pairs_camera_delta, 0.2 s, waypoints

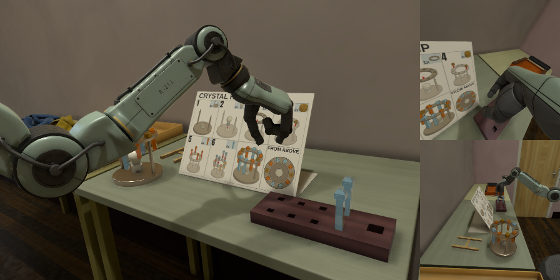R 140 -5 718, 11 84 54, 99 -5 -12, 13, tips 19 34 148, 21 79 150, 8 53 90, -13 48 79. Base. Camera 397, -9 -95 -29

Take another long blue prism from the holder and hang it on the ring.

position x=+35 y=+9 z=-28 rotation rx=+4.6 ry=+7.3 rz=+1.2 grip=-1 thumb thumb_x=+0 thumb_y=+0 thumb_z=+0 index index_x=+0 index_y=+0 index_z=+0 middle middle_x=+0 middle_y=+0 middle_z=+0 ring ring_x=+0 ring_y=+0 ring_z=+0 | base forward=+0 left=+0 turn_left=+0.0
